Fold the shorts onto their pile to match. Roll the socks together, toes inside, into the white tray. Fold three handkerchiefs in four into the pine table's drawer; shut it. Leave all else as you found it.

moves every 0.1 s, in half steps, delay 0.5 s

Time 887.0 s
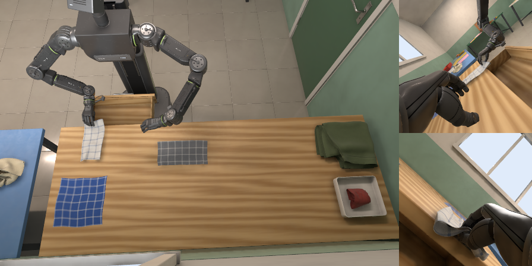C568 R341855410506574433507433426000t513537602i518548605m503547604r490544602l477545592e271804474 L433825392466594497594534507043t512489605i518433606m503433605r489432603l477431592e501770455

hold
Rt501509497i500493498
hold
hold
Rt501509496i499492497m501497499r500499500l500499500
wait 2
Rm500497499
R500496500
R499488498504500500500
R498476497510500501500
R500466496514500501500t501510496
R499460494517500501500
R500456493519498500500
R500454488522498501500
R501452486525500503500
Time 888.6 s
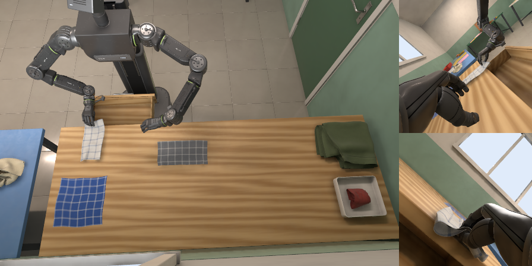C568 R341854410506575434507433426000t513537603i518548605m504546605r490543602l477544592e271803474 L433825392466594497594534507043t512489605i518433606m503433605r489432603l477431592e501770455

R499452479530502503500
R500452474534502502500
R503454470537502503500
R503458467537500503500e502470450
R502462466537500503500
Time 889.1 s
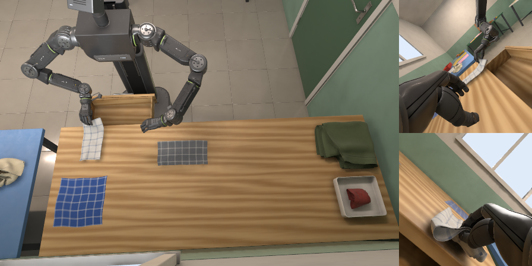C568 R340847408506582444507443418000t513537603i518548605m504546605r490543602l477544592e267798472 L433825392466594497594534507043t512489605i518433606m503433605r489432603l477431592e501770455

R501468464537502503500
R500472462539502502500
R503478458539502502500
R502480454539502502500
R502482454539502502500e526478439
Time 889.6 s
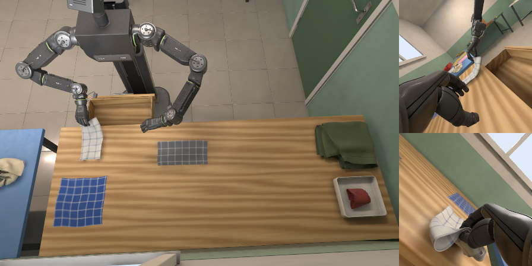C568 R341838403503594465507465407000t513537603i518548605m504546605r490543602l477544592e266792465 L433825392466594497594534507043t512489605i518433606m503433605r489432603l477431592e501770455

R502484457536502501500e524470440
R501486464529500501500e522470449
R502490473522500501500e518478461
R501492486514500501500
hold
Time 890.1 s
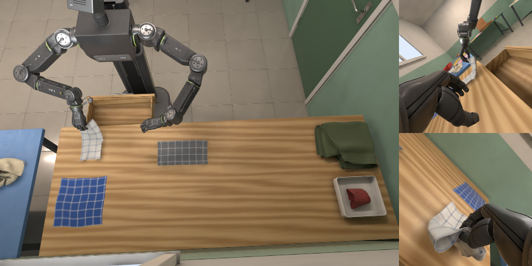C568 R341832394500600495506495400000t513537603i518548605m504546605r490543602l477544592e271787451 L433825392466594497594534507043t512489605i518433606m503433605r489432603l477431592e501770455

hold
hold
hold
hold
hold
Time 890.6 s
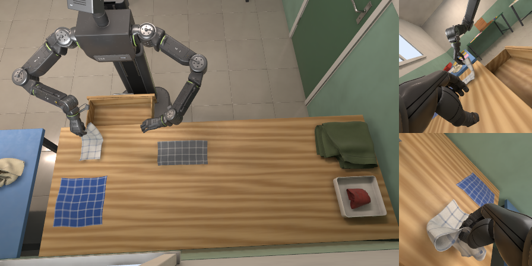C568 R341830388499599513506513401000t513537603i518548605m504546605r490543602l477544592e274783444 L433825392466594497594534507043t512489605i518433606m503433605r489432603l477431592e502770455

R499502491506500501500
R500504481514500501500e516490476
R502506468522500501500e525480461
R502508461526500500500e532472452
R502508457529500501500e537472449
R502510457529500501500e543472448
R503512458529502501500e545476451
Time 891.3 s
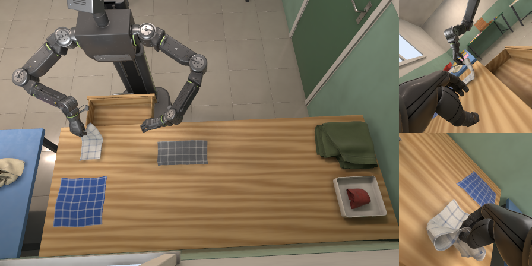C568 R341830387499599516506516401000t513537603i518548605m504546605r490543602l477544592e274783443 L433825392466594497594534507043t512489605i518433606m503433605r489432603l477431592e502770455

R504516460527502502500e549476451
R504520460524502501500e553480453
R504522460524502501500e557484455
R504526460523502500500e561486458
R503530463522502501500e565486457
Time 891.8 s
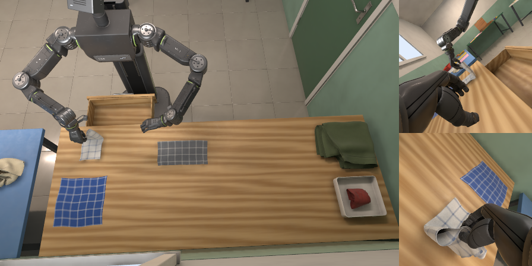C568 R342832379498593536506536407000t513537603i518548605m504546605r490543602l477544592e281778434 L433825392466594497594534507043t512489605i518433606m503433605r489432603l477431592e502770455

R502530466517502501500e562492464
R499532468513500502500e563496466
R499534472510500501500e560502472
R500534474510500501500e566504473
R501534478e557508481
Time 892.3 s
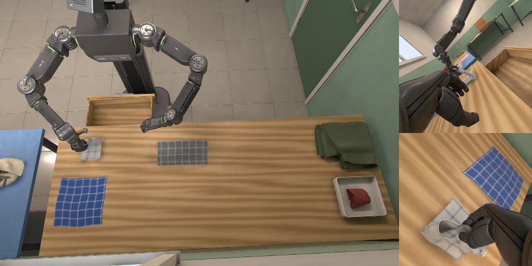C568 R343837371498584553504554416000t513537603i518548605m504546605r490543602l477544592e292774425 L433825392466594497594534507043t512489605i518433606m503433605r489432603l477431592e502770455

R500534481e548512487
R499532487498500501500
R499526491496500500500
R500516496
R498508501
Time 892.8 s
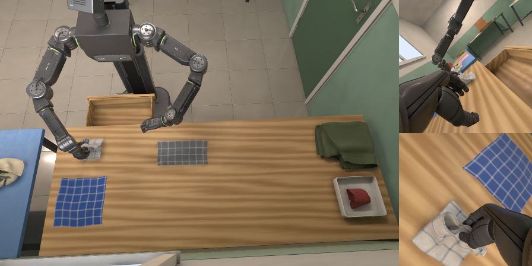C568 R343845364498578563503563422000t513537603i518548605m504546605r490543602l477544592e307773418 L433825392466594497594534507043t512489605i518433606m503433605r489432603l477431592e502770455

hold
hold
hold
hold
hold
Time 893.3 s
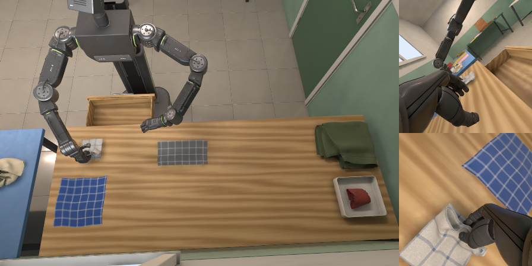C568 R343850362498578562503562422000t513537603i518548605m504546605r490543602l477544592e311775417 L433825392466594497594534507043t512489605i518433606m503433605r489432603l477431592e502770455

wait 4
R498502501497500499500
R498506501496500500500
R498508501496500500500
R498506501496500500500
R500504500
R500502500497500499500
hold
hold
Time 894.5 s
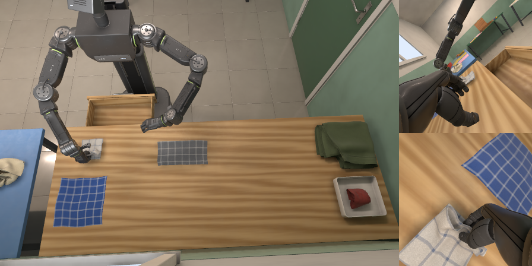C568 R343851362498579561503561421000t513537603i518548605m504546605r490543602l477544592e311776417 L433825392466594497594534507043t512489605i518433606m503433605r489432603l477431592e502770455

hold
hold
hold
R498500501493500500500t501508497i499492498m500498499
R497500499486500499500t501501499i500496499m500500499r500503500l500503500
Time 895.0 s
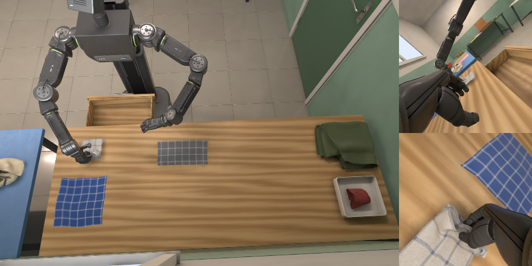C568 R343852361498581559503559419000t513537603i518548605m504546605r490543602l477544592e311776417 L433825392466594497594534507043t512489605i518433606m503433605r489432603l477431592e502770455

R498500497478500499500t500494501i500500499m500503500r500506500l500505500
R498500497476500499500t500492502i500502500r500507500l500506500
R500500496474500500500t500489502i500505500m500505501r500507500l500506500
R500498496473500498500t500493501i500504501l500505500
R500498496476500499500t500494500i500505500m500505500r500505500l500506500
R500498496476500499500t500498500i500502500m500502500r500502500l500503500
R500498496478500499500t500495500i500505500m500505500r500505500l500506500
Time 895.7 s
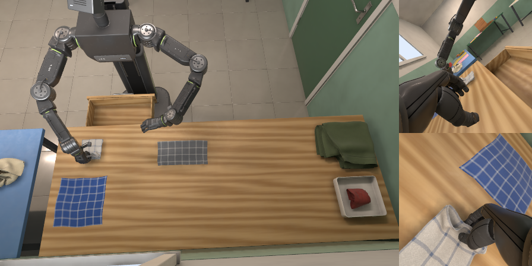C568 R343853360498585552503552415000t513535603i518548605m503548604r490546602l477548592e308775418 L433825392466594497594534507043t512489605i518433606m503433605r489432603l477431592e502770455

R500496496480500498500t500498500i500502500m500502500r500503500l500503500
R500496496480500498500t500494500i500505500m500506500r500506500l500506500
R500496496481500500500t500498500i500502500m500502500r500502500l500502500
R500498496483500499500t500494500i500506500m500506500r500506500l500506500e490494506
R499498498483500499500t500498500i500502500m500502500r500502500l500502500
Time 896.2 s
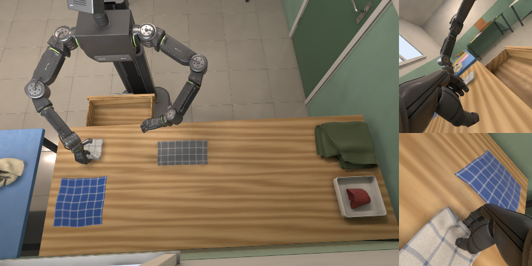C568 R343853358498594534504534406016t513525605i518554605m503554605r490554602l477556592e300774420 L433825392466594497594534507043t512489605i518433606m503433605r489432603l477431592e502770455

R498496501483500499500t500494500i500506500m500506500r500506500l500506500
R499496503483500499500t500498500i500502500m500502500r500501500l500501500
R499490510483500499500t500495500i500504500m500504500r500504500l500504500
R499484517486500499500t500498500i500501500m500501500r500502500l500501500
R499476529486500499500t500497500i500503500m500503500r500503500l501503500
